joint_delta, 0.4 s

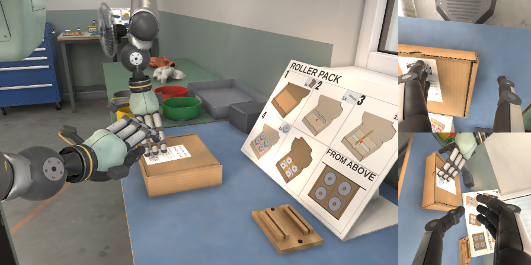R joints 30 75 -124 135 53 8 42, 287 -143 952, 69 68 -24, 39 -7 92, 21, tips 0 -8 145, 23 31 147, 0 31 147, -23 31 147. L joints 89 26 -124 128 -56 -26 95, 341 93 857, 8 -10 -99, 0 100 -10, 126, tips 0 76 145, 23 -81 144, 0 -79 144, -23 -77 145. Torso joints 802. Base. Camera 225 -747 1234, 27 88 -39, 95 -30 -1

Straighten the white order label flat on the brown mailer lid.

R501500501500499499501499t500500499i500500500m500500500r500499500 L501520485500492496482496t500500500i500520507m500512505r500507503 B500500500
